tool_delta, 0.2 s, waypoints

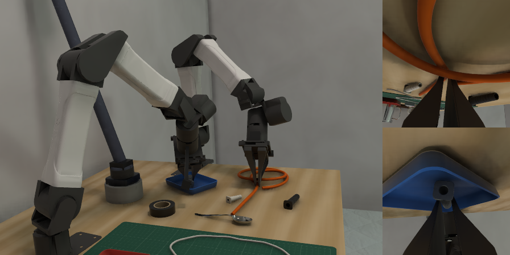R -24 323 964, -4 76 65, -100 2 -9, 14. L 160 338 934, -15 81 -57, 96 -1 -27, 7. Camera 350, -1 18 98, 100 6 0

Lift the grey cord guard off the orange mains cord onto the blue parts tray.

R498497502500496499490 L500500500500500500493
